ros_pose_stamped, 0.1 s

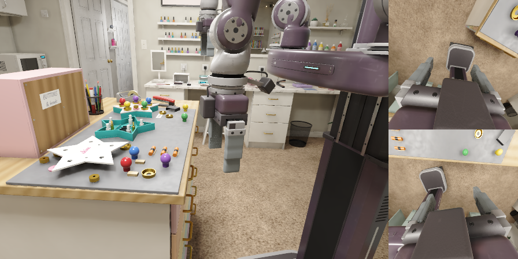R 286 -392 326, 0 0 -100, 0 -100 0, 94. L 386 159 150, -1 1 -100, 0 -100 -1, 94. Base. Camera 524 545 348, -19 -92 -35, -98 19 2
right_pose: {position: {x: 0.2864, y: -0.3924, z: 0.3262}, orientation: {x: -1.000, y: 0.000, z: 0.001, w: 0.000}}
right_gripper: {position: 0.0940}
left_pose: {position: {x: 0.3856, y: 0.1593, z: 0.1501}, orientation: {x: -1.000, y: 0.000, z: 0.003, w: 0.004}}
left_gripper: {position: 0.0940}
base: {forward: 0.0000, left: 0.0000, turn_left: 0.000}

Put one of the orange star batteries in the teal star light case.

right_pose: {position: {x: 0.2858, y: -0.3922, z: 0.3261}, orientation: {x: -1.000, y: 0.000, z: 0.001, w: 0.000}}
left_pose: {position: {x: 0.3838, y: 0.1518, z: 0.1434}, orientation: {x: -1.000, y: 0.000, z: 0.001, w: 0.000}}
